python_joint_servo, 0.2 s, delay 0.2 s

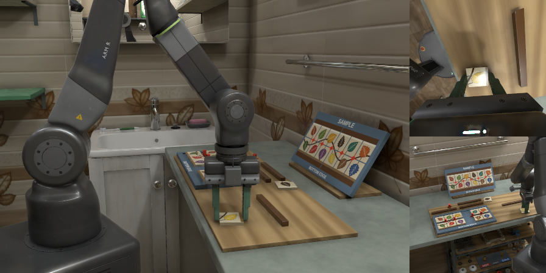R joints 27 29 114 0 37 -79, 336 -215 877, 0 0 -100, 79 -62 0, 50. Torso joints 440. Base. Camera -188 -773 1215, 62 76 -22, 77 -63 -1
arm.servo_j([0.475, 0.515, 1.985, 0.002, 0.642, -1.382])
arm.gripper.move(0.050)
torso.move(0.440)
base.move(0.000, 0.000, 0.000)

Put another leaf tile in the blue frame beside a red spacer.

arm.servo_j([0.475, 0.498, 1.981, 0.002, 0.663, -1.382])
arm.gripper.move(0.048)
